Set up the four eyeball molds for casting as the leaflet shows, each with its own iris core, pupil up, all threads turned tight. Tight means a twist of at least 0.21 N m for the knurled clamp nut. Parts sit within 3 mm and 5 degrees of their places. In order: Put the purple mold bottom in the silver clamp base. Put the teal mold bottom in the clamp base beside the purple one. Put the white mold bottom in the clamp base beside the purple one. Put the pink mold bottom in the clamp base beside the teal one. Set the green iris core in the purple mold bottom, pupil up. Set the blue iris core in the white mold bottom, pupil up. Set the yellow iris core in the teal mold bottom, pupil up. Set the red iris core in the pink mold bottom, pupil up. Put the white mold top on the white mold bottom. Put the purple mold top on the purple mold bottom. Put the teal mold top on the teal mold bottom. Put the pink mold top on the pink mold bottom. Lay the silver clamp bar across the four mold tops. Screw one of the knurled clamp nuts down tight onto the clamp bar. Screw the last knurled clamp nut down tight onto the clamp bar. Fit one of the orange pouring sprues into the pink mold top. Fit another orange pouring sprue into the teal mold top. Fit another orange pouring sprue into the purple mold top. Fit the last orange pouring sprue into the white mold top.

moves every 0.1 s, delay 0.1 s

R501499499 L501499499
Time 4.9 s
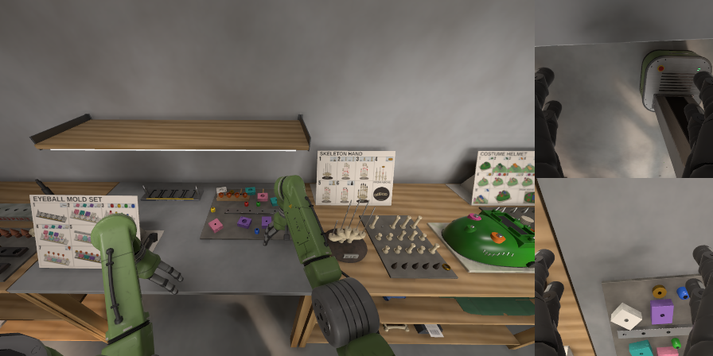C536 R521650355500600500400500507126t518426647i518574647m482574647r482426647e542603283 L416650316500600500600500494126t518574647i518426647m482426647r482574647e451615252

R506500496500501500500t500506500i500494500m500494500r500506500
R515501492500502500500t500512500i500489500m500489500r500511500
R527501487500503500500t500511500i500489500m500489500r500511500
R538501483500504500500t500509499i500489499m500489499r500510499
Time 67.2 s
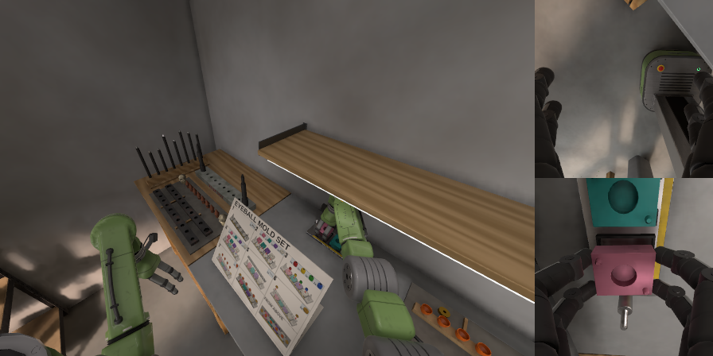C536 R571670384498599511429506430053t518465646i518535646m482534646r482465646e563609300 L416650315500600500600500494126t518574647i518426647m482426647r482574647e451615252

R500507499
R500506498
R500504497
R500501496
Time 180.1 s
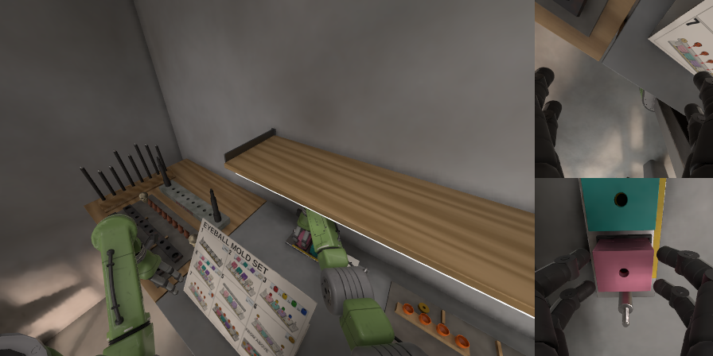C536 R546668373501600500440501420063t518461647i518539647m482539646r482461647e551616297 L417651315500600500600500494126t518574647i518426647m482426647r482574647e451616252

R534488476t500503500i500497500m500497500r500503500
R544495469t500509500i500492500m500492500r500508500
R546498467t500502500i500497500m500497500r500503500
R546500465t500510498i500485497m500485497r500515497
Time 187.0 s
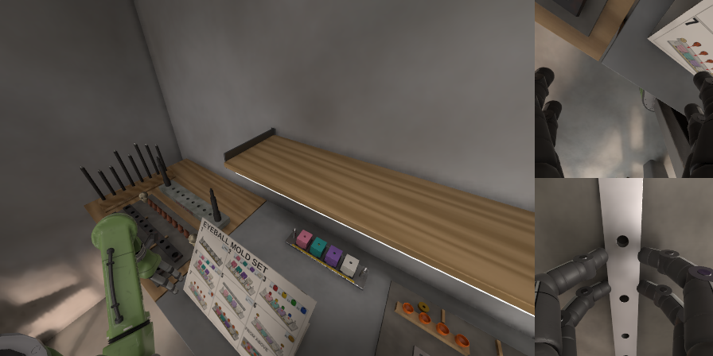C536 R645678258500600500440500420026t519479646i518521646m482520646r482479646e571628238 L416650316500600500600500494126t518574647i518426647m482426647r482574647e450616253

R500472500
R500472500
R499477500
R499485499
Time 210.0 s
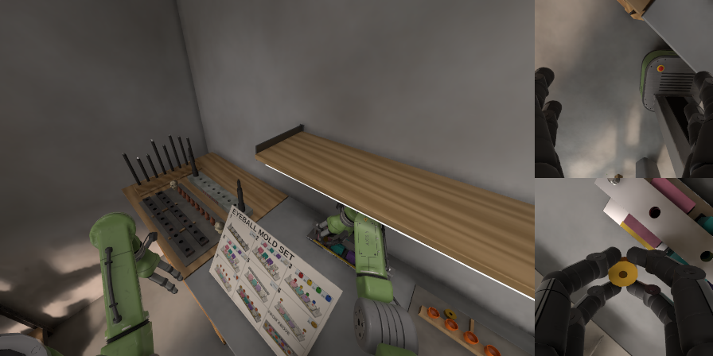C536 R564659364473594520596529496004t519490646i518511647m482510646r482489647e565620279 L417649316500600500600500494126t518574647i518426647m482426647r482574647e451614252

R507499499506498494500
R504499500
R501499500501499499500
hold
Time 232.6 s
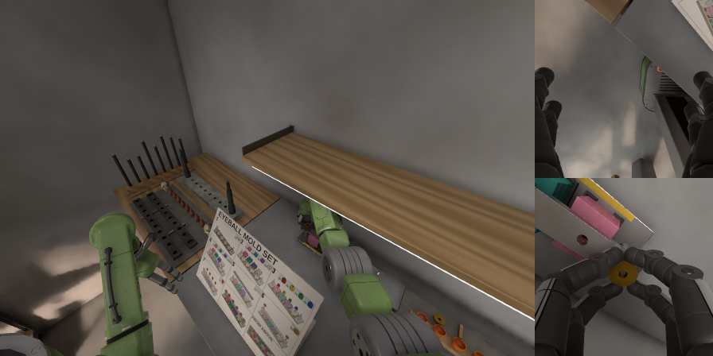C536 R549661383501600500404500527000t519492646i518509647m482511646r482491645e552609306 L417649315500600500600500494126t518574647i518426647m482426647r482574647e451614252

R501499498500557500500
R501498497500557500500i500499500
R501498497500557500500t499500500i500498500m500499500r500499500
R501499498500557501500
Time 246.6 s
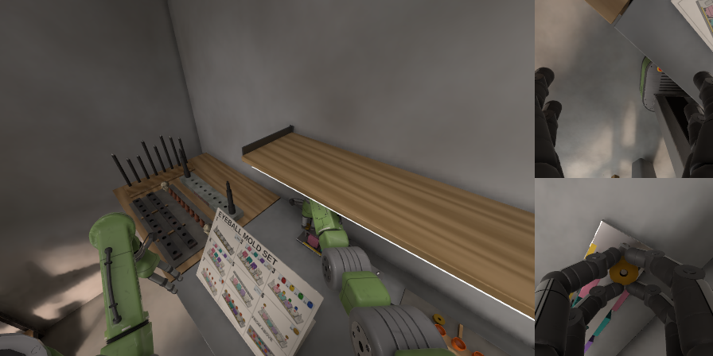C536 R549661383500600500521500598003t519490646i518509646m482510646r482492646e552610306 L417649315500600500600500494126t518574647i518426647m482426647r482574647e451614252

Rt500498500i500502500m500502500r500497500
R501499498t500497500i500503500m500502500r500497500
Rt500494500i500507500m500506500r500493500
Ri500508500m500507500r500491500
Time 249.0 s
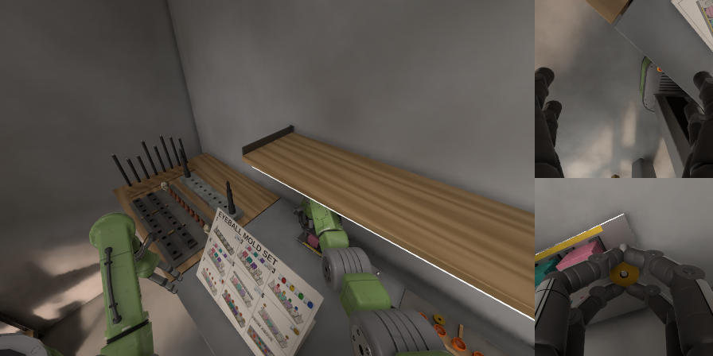C536 R549662382500600500464500593000t519493644i518507644m482509645r482493645e552609306 L417649315500600500600500494126t518574647i518426647m482426647r482574647e451614252

R501498498501536500500t499509496i500484492m500483492r500516492
R501497498501528500500m500483492
R501497498500517500500t499510496i500484492m500482492r500517492
Rr500516492
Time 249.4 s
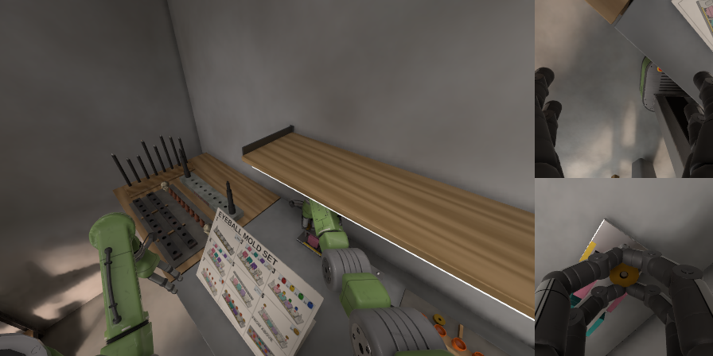C536 R549662382500600500514500599000t519493644i518505644m482509644r482495644e552610305 L417649315500600500600500494126t518574647i518426647m482426647r482574647e451614252

Rt499510496i500485493r500514493
Rt499509496i500487493m500484493r500513493
Rt499508497i500488494m500485494r500512494
R501497498501499500500t499504498i500494496m500491496r500506496
R501497498501498500500t499495500i500505500m500501499r500495500
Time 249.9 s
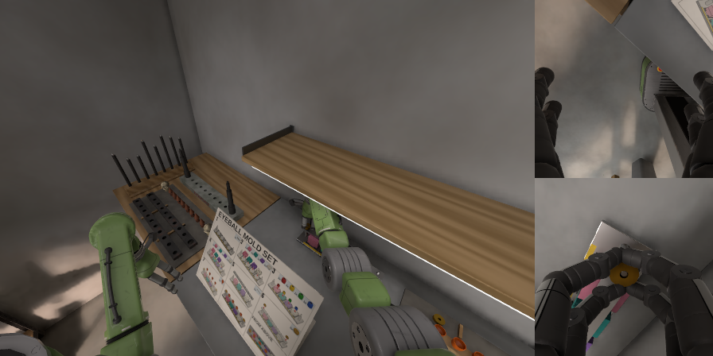C536 R549662383500600500519500598000t519493645i518505644m482509645r482495644e552610306 L417649315500600500600500494126t518574647i518426647m482426647r482574647e451614252

R501497498500498500500t499490501i500512502m500508501r500488502
R501497498500497500500t499489502i500513502m500509502r500487502
R501498498500497500500t500491502i500513503m500509502r500487503
R500500498500496500500t500497501i500509501m500504501r500492501
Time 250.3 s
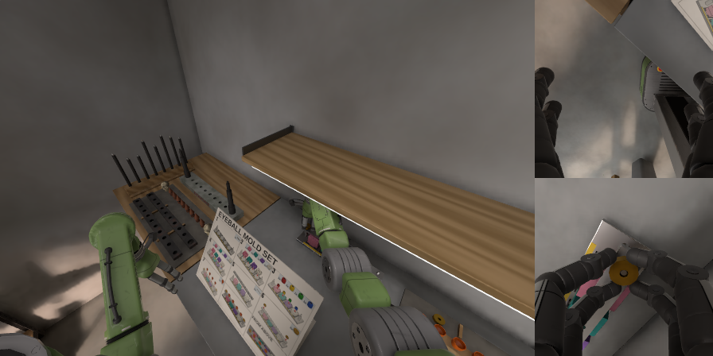C536 R549662383500600500515500599013t518485646i518513646m482515646r482487646e552610306 L417649315500600500600500494126t518574647i518426647m482426647r482574647e451614252

R500499499500490500500i500502500m500501500r500498500
R500498499500484500500t500501500i500499500r500501500
R500499498500477500500
R500499498500473500500t500503500i500498500m500497500r500503500
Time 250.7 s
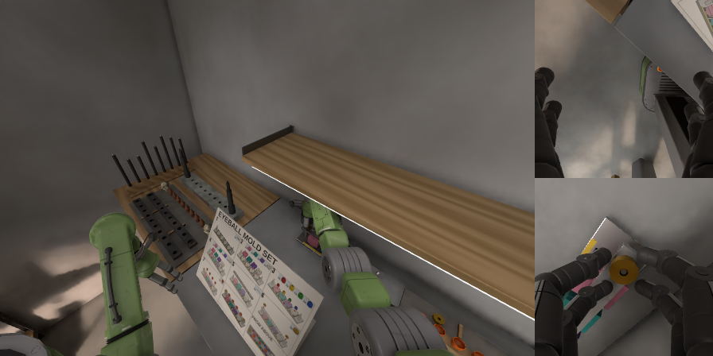C536 R549661383500600500498500600022t518482647i518519647m482519647r482481647e552609306 L417649315500600500600500494126t518574647i518426647m482426647r482574647e451614252

R501499498500471500500t500506500i500495500m500495500r500505500
R501499498500473500500i500495500m500495500r500505500
R501500498500483500500t500506500i500495500m500495500r500505500
R500500499i500494500m500495500r500505500
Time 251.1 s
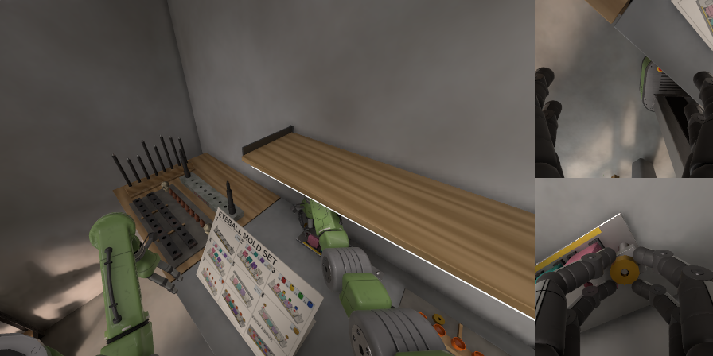C536 R549661383500600500460500592012t518487647i518515647m482514647r482485647e552609306 L417649315500600500600500494126t518574647i518426647m482426647r482574647e451614252

Rt500503499i500496499m500496499r500504499
R500500498500503500500t500508496i500488495m500488495r500512495
R501500498500511500500t500510495i500487493m500486493r500514493
R501499498500520500500t500508497i500490496m500488495r500510496
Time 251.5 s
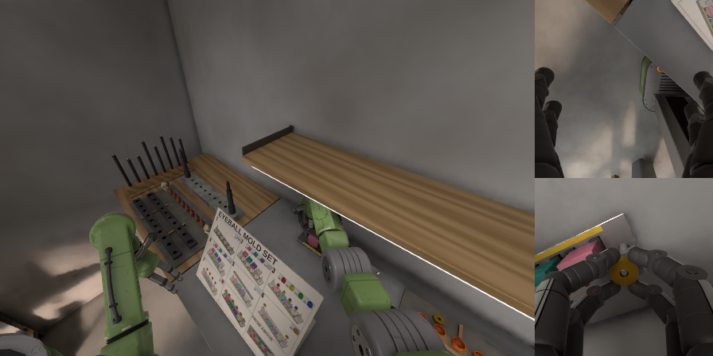C536 R549662383500600500459500591004t518490646i518511646m482511646r482490646e552609306 L417649315500600500600500494126t518574647i518426647m482426647r482574647e451614252

R501498499500529500500r500509497
R501498498500535500500i500491497r500509497
R501498498500533500500t499507497i500491496m500488495r500509496
R501498499501526500500
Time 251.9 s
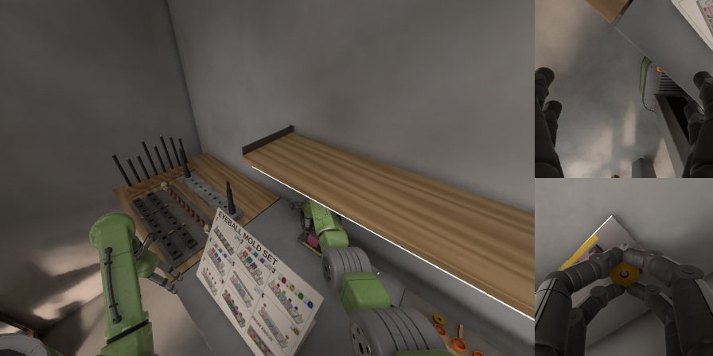C536 R549662383500600500495500600000t519493645i518507645m482509646r482494645e552609306 L417649315500600500600500494126t518574647i518426647m482426647r482574647e451614252

R501498499501516500500t500505498i500493497m500490496r500507497
Ri500496498m500491497r500506497
Rt500504499i500497499m500492497r500505498
Rt500503499i500499500m500493498r500503499
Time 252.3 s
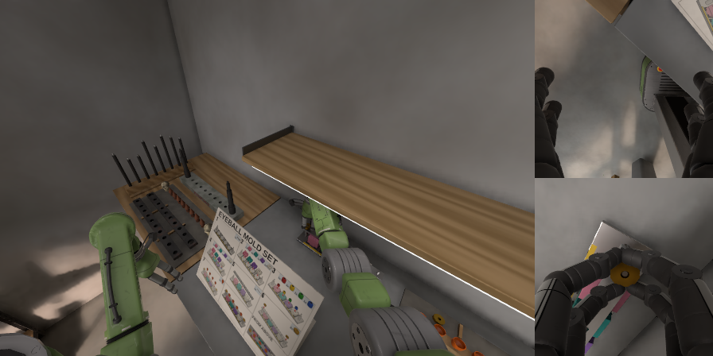C536 R549662383500600500520500598000t519493646i518505645m482510646r482493645e552610306 L417649315500600500600500494126t518574647i518426647m482426647r482574647e451614252

R501498499500500500500m500494498
R501498498500499500500t500500499i500503500m500497498r500500499
R502499498500497500500t499494500i500508501m500503499r500494500
R502499499500497500500t499490501i500512502m500507500r500490501
R502498499500497500500t500490501i500512502r500490502
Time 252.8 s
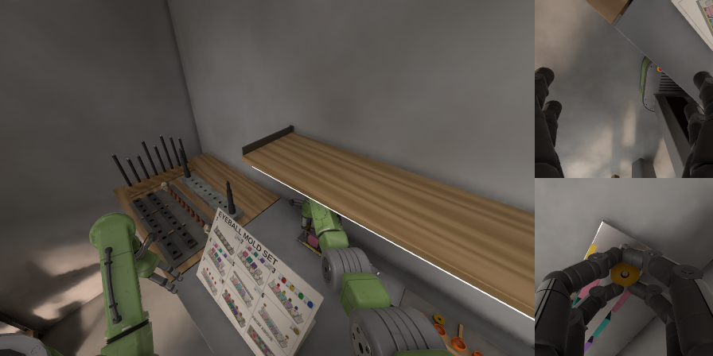C536 R549662383500600500518500598000t519491646i518507645m482512646r482491645e552610306 L417649315500600500600500494126t518574647i518426647m482426647r482574647e451614252

R501499498500497500500i500510501m500506501r500492501
R500500498500495500500t500498500i500504500m500502500r500497500
R500499498500490500500i500501500m500501500
R500498498500484501500i500499500r500501500
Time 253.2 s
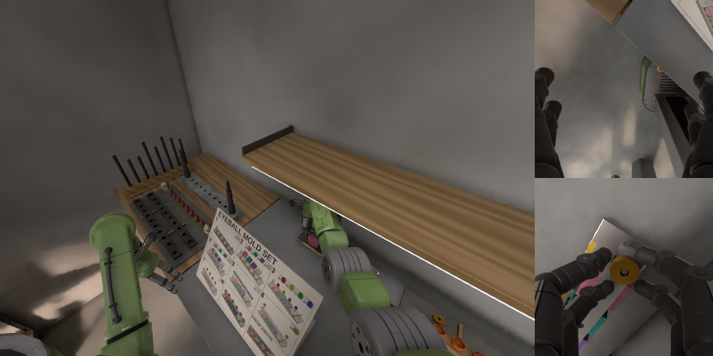C536 R549662383501600500512500599021t519481647i518519646m482518647r482481647e552609306 L417649315500600500600500494126t518574647i518426647m482426647r482574647e451614252

R500498498500479501500
R500498499500474500500
R501499499500467500500
R501499498500462500500t500503500i500498500m500498500r500503500
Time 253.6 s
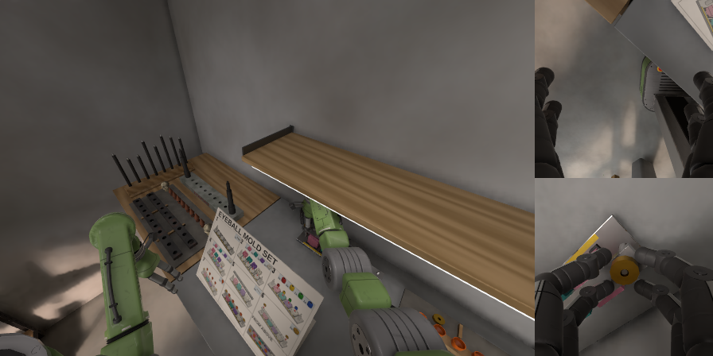C536 R549661383500600500483500599021t518481647i518518646m482518646r482482647e552609306 L417649315500600500600500494126t518574647i518426647m482426647r482574647e451614252

R501499498500465500500t500505500i500495500m500495500r500505500
R500499498500472500500t500505500r500505500
R500500499500484500500t500505500i500495500m500495500r500505500
R500500499t500505500i500495500m500495500r500505500
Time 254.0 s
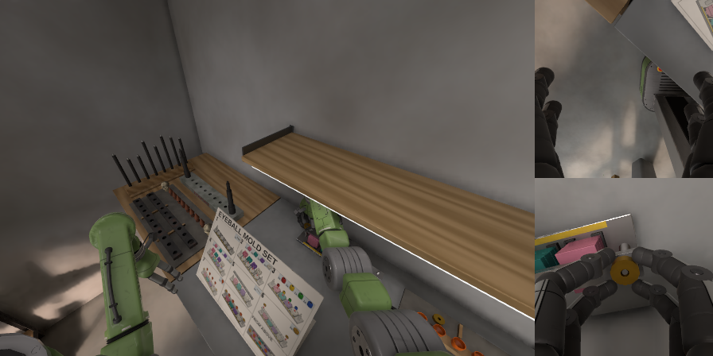C536 R549661383500600500439500579013t518486647i518515646m482515647r482486647e552609306 L417649315500600500600500494126t518574647i518426647m482426647r482574647e451614252

Rt500502499i500497499m500497499r500504499
R501500498500504500500t500507496i500490495m500489495r500511495
R501500498500515500500t500510495i500485493m500484492r500516492
R500499499500528500500t500509496i500487494m500485493r500514493
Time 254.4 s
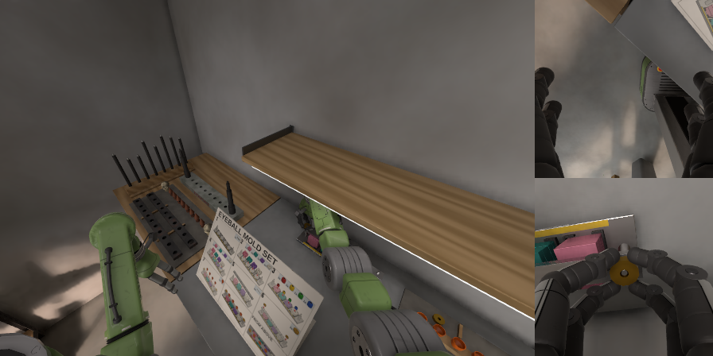C536 R549662383500600500439500579003t518491645i518510645m482511646r482491646e552609306 L417649315500600500600500494126t518574647i518426647m482426647r482574647e451614252

R500498499500541500500t500510495i500485493m500483492r500516492
R501498498501549500500t500508497i500489495m500486494r500513494
R501497498501547500500t500509496i500488494m500485493r500514493
R501497498500538500500t500510496i500486494m500484493r500515493
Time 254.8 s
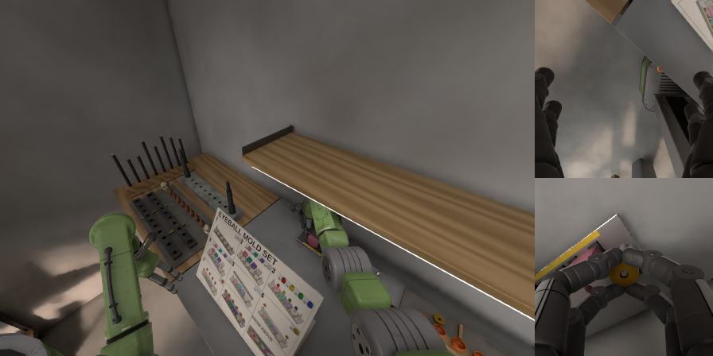C536 R549662383500600500483500599000t519493644i518506644m482508645r482494644e552609306 L417649315500600500600500494126t518574647i518426647m482426647r482574647e451614252

R501497498500524500500t499510495i500485493m500482492r500516492
Rt499509496i500486494m500484493r500515493
Ri500488494m500485493r500514493
Rt499507497i500490495m500487494r500512495
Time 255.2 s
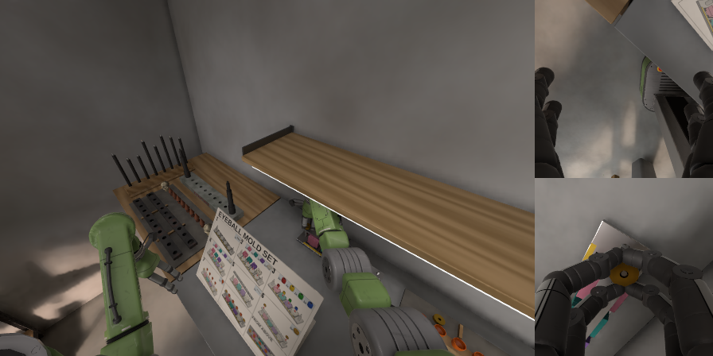C536 R549662382500600500516500599000t519493645i518506644m482508645r482494645e552610306 L417649315500600500600500494126t518574647i518426647m482426647r482574647e451614252

R501498498i500491496m500488495r500511495
R501498498500502500500t499503499i500496498m500493497r500506497
R501498498500500500500t500495501i500505501m500503500r500496500
R501498498500500500500t500490501i500512502m500509501r500489501
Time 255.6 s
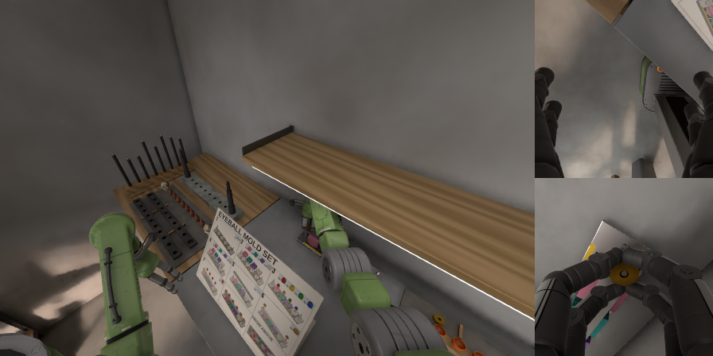C536 R549662383500600500516500599000t519493645i518506644m482508645r482494645e553610306 L417649315500600500600500494126t518574647i518426647m482426647r482574647e451614252

R501498498500499499500t500489501i500513502m500510501r500488502
R501497498500498499500t499490501i500515503m500510502r500486503
R501497498501498500500t500497501i500515504r500487503
R501498498505499504500i500505501m500502500r500496500
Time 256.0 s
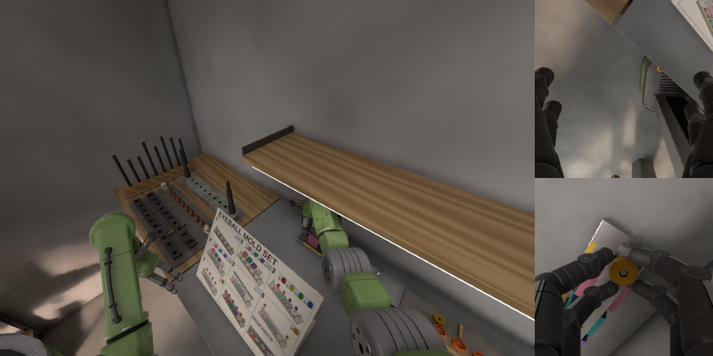C536 R549662383500600500512500599021t518481646i518518646m482518646r482482647e553610306 L417649315500600500600500494126t518574647i518426647m482426647r482574647e451614252

R501497498511500508500i500499500m500499500r500501500
R502496497514500511500
R502493496515500512500
R502490496515500512500
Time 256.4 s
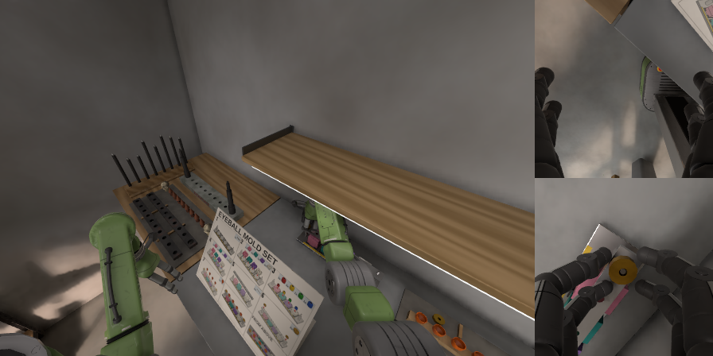C536 R549660383489598515512486598022t519481647i518519647m482518647r482481647e557621297 L417649315500600500600500494126t518574647i518426647m482426647r482574647e451614252

R503489496514500511500t500499500i500501500m500501500r500499500
R511493494509497506500i500501500
R520498491504495500500
R533501487500491496500
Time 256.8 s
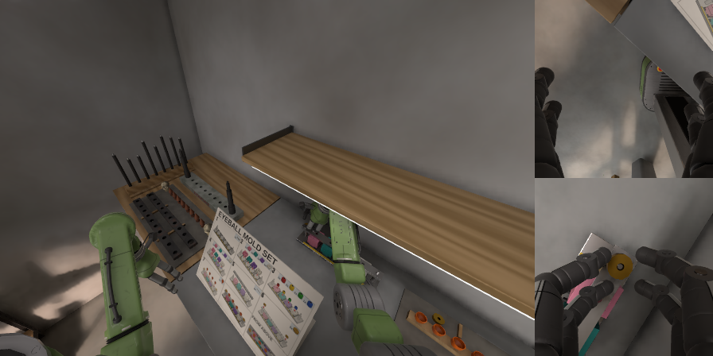C536 R551657382477592531512472595023t519481647i518520647m482519647r482481647e561627291 L417649316500600500600500494126t518574647i518426647m482426647r482574647e451614252

R543503482499489494500
R549503478499487493500
R551503474498486493500
R551502472498486493500
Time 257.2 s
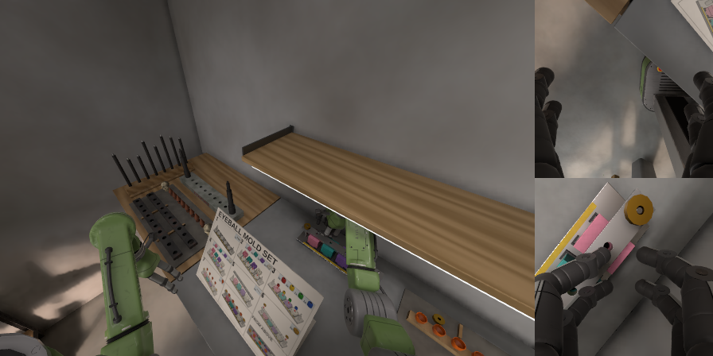C536 R569658374480594527495472596023t519481647i518520647m482519647r482480647e568629287 L417649315500600500600500494126t518574647i518426647m482426647r482574647e451614252

R550503470498486493500
R548503469497486493500
R548502467497485493500
R546502466497485493500
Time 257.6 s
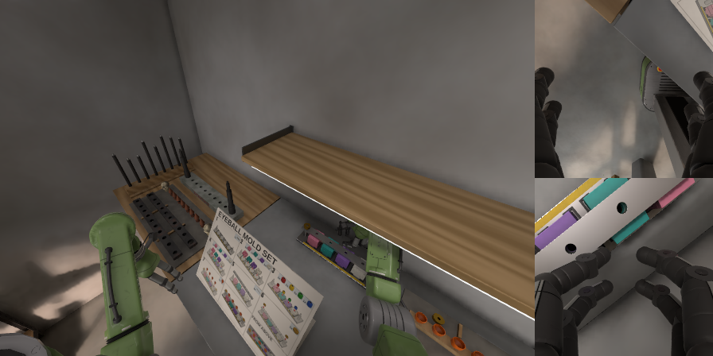C536 R588659364484596522475475594023t519481647i518520647m482519647r482480647e574629283 L416649316500600500600500494126t518574647i518426647m482426647r482574647e451614252

R545502463497485494500
R544502462497485494500
R543502460496485494500
R541502458496485494500
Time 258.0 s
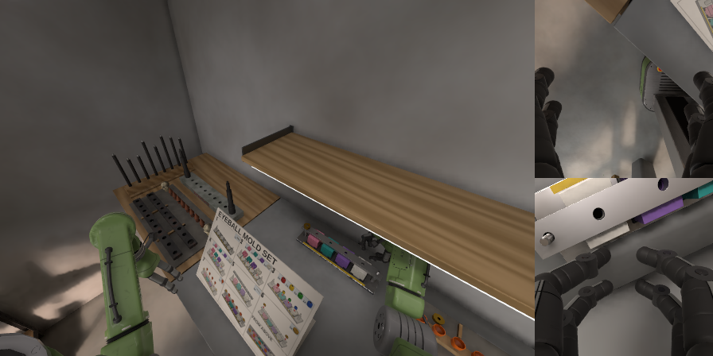C536 R607660349488598516454480587023t519481647i518520647m482519647r482480647e580629277 L416649316500600500600500494126t518574647i518426647m482426647r482574647e451614252

R538501457496486495500
R536502455496485495500
R535502454496485495500
R534503453496485495500
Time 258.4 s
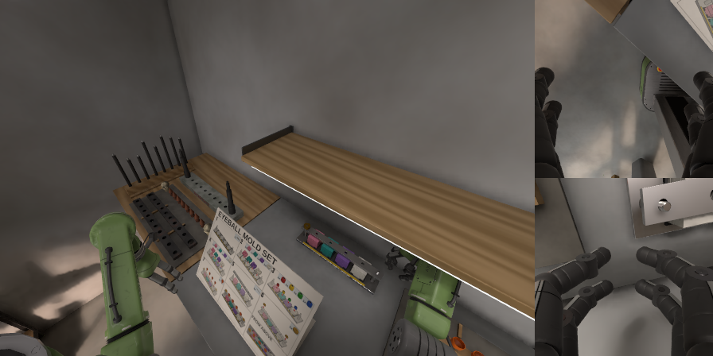C536 R623661332493599510435488575023t519481647i518520647m482519647r482480647e583627269 L416649316500600500600500494126t518574647i518426647m482426647r482574647e450614253

R532504453495485495500
R528504453495486496500
R524504457496488497500
R518503467497491497500
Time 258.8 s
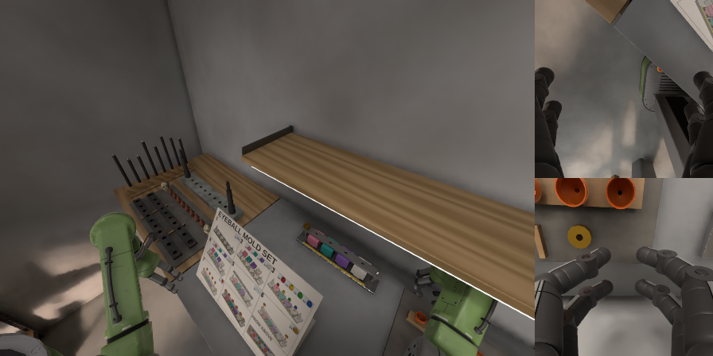C536 R637663313497600504420496560023t519481647i518520647m482519647r482480647e585626261 L416649316500600500600500494126t518574647i518426647m482426647r482574647e450614253

R512502477497493498500
R506501488
hold
hold
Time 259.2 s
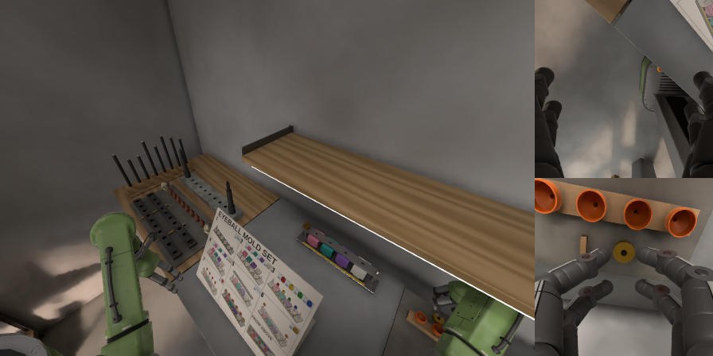C536 R643664302500600500414500552023t519481647i518520647m482519647r482480647e585626257 L416649316500600500600500494126t518574647i518426647m482426647r482574647e450614253

hold
hold
hold
R498499499
hold
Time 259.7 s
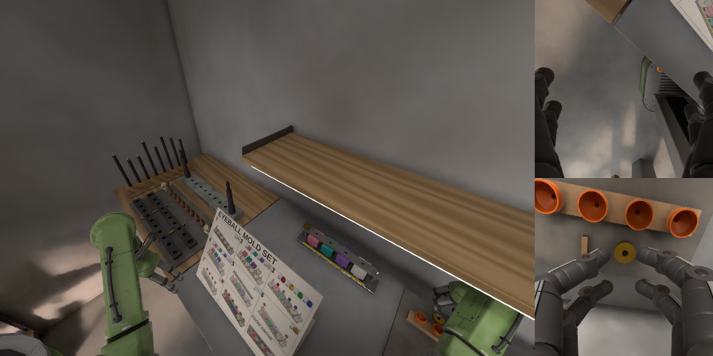C536 R643664302500600500415500552023t519481647i518520647m482519647r482480647e585626257 L416649316500600500600500494126t518574647i518426647m482426647r482574647e450614253

R499499500
Re496487497
hold
R499501499
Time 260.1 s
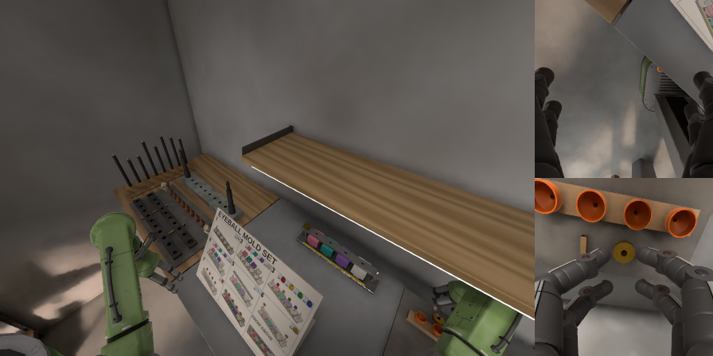C536 R643664303500600500415500552023t519481647i518520647m482519647r482480647e585626257 L416649316500600500600500494126t518574647i518426647m482426647r482574647e450614253

R499508499
R499516499
R500521499
R500523499
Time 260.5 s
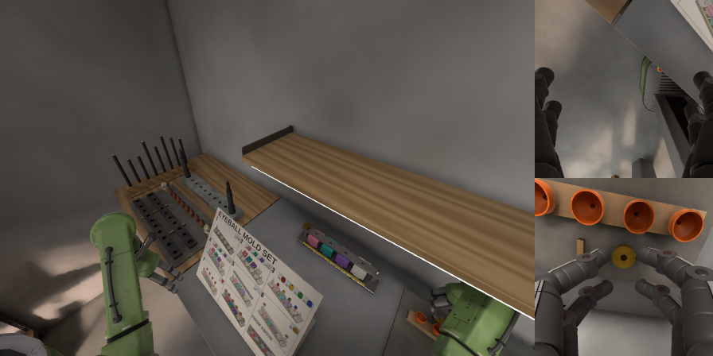C536 R643670303500600500415500552023t519481647i518520647m482519647r482480647e585629257 L416649316500600500600500494126t518574647i518426647m482426647r482574647e450614253

R500520499
R499516499
R499509499
Re495486496
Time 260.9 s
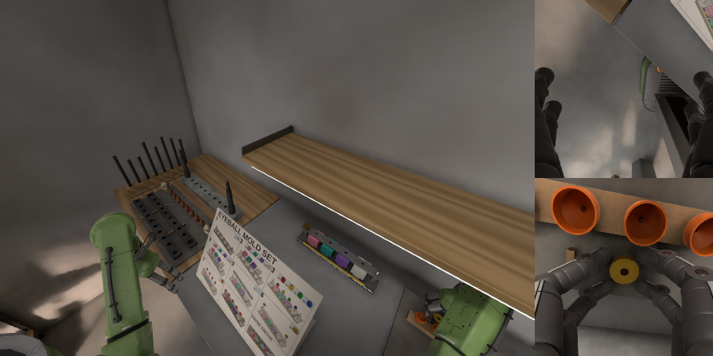C536 R642677303500600500415500552023t519481647i518520647m482519647r482480647e584632257 L416649316500600500600500494126t518574647i518426647m482426647r482574647e450614253

hold
Rt500504500i500497500m500497500r500503500
Rt500506500i500495500m500495500r500505500e496485497
Rt500506500i500495500m500495500r500505500
Rt500505500i500494500m500495500r500505500
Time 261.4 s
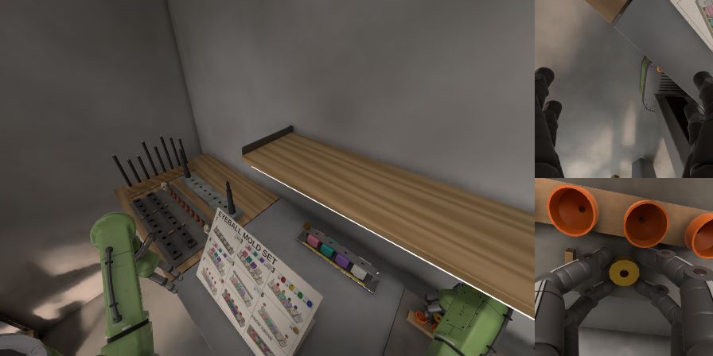C536 R643677303500600500415500552018t519484647i518518647m482517647r482482647e583631256 L416649316500600500600500494126t518574647i518426647m482426647r482574647e450614253

R499499499t500502499i500498499m500498499r500502499
Rt500510496i500486495m500486495r500514495
Ri500489496m500489496r500511496
Rt500505498i500494498m500494498r500506498
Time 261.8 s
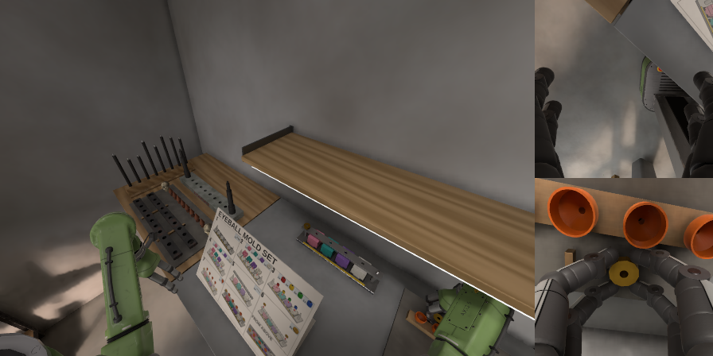C536 R643677303500600500415500552006t519489646i518512646m482511646r482488646e583629256 L416649316500600500600500494126t518574647i518426647m482426647r482574647e450614253

Ri500495498m500496498r500505498
Rt499503499m500495498
Rm500495498
Ri500495498r500504498
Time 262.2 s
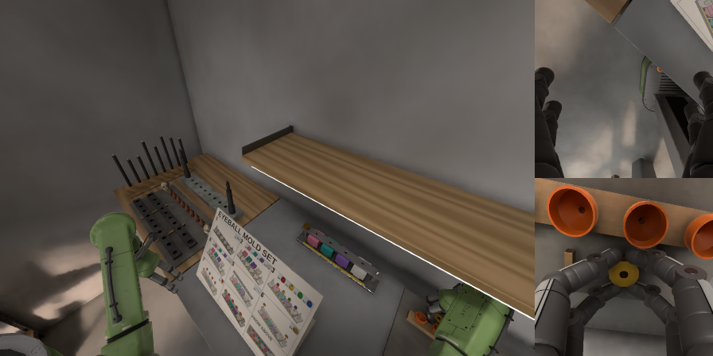C536 R643677303500600500415500552002t519491645i518509645m482509645r482491645e583629256 L416649316500600500600500494126t518574647i518426647m482426647r482574647e450614253

hold
R499492499t500503499i500496499m500496499r500504499
R499484499i500497499m500497499r500503499
R500477499
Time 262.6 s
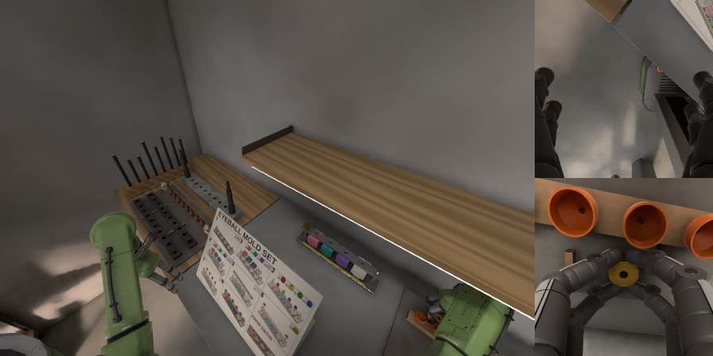C536 R642676303500600500415500552002t519491646i518510645m482509645r482490645e583628256 L416649316500600500600500494126t518574647i518426647m482426647r482574647e450614253

R500473499t500502499
R500475499i500498499m500498499r500502499
R499482499t499501499
R499491499
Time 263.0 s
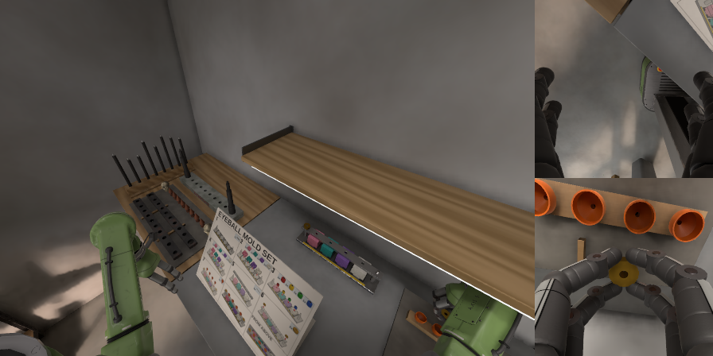C536 R643665302500600500415500552003t519491646i518510646m482510645r482490645e584623257 L416649316500600500600500494126t518574647i518426647m482426647r482574647e450614253

Rt499502499i500497499r500503499
Rt500504499i500495498m500495498r500505498
Rt500505498i500493497m500493497r500507497
R499498500500499499500t500505498
